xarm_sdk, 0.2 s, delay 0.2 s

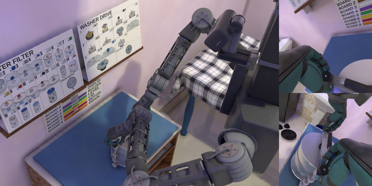R 468 -92 198, 0 0 -100, 51 86 0, 30, tips 15 25 124, 24 69 125, 6 69 125, -10 40 66. L 524 88 198, 0 0 -100, -87 -49 0, 30, tips 15 -25 124, 24 -69 125, 6 -70 125, -10 -40 66. Base. Camera 156 933 1390, 23 -69 -68, -93 -37 7
right.set_servo_cartesian([467.7, -91.7, 197.8, -180.0, 0.2, 149.0])
right.set_gripper_position(262)
right.move_thumb(14.8, 24.7, 124.3)
right.move_index(23.8, 69.4, 125.3)
right.move_middle(5.8, 69.0, 125.2)
right.move_ring(-9.8, 40.4, 66.0)
left.set_servo_cartesian([524.2, 87.9, 197.6, -179.8, 0.2, -60.4])
left.set_gripper_position(262)
left.move_thumb(15.5, -24.8, 124.4)
left.move_index(24.1, -69.3, 125.2)
left.move_middle(6.5, -69.5, 125.5)
left.move_ring(-10.2, -40.0, 65.6)
base.move(0.0, 0.0, 0.0)

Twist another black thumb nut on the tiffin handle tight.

right.set_servo_cartesian([467.0, -91.6, 197.7, -179.9, 0.2, 148.0])
right.set_gripper_position(182)
right.move_thumb(14.8, 29.7, 124.3)
right.move_index(23.8, 64.4, 125.3)
right.move_middle(6.8, 64.0, 125.2)
right.move_ring(-9.7, 40.5, 65.6)
left.set_servo_cartesian([524.0, 88.5, 196.6, -179.8, 0.2, -61.5])
left.set_gripper_position(182)
left.move_thumb(15.5, -29.9, 124.4)
left.move_index(24.1, -64.3, 125.2)
left.move_middle(6.5, -64.5, 125.5)
left.move_ring(-10.2, -40.1, 65.4)
base.move(0.0, -0.1, 0.0)
